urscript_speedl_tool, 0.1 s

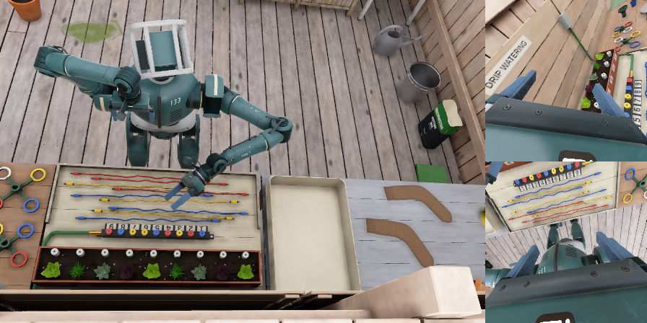R -188 1186 753, 0 100 0, -100 0 -3, 110. L -42 1317 507, -72 25 -65, -24 78 57, 110. Base. Camera 1775, 14 88 46, 99 -16 0

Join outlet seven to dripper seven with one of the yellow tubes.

speedl(in_tool([0.000, 0.000, 0.000, 0.00, 0.00, 0.00]), a=5) # right
rq_move(0) # right
speedl(in_tool([-0.253, 0.127, -0.004, -0.53, -0.93, -1.19]), a=5) # left
rq_move(0) # left
set_base([0.000, 0.000, 0.00])
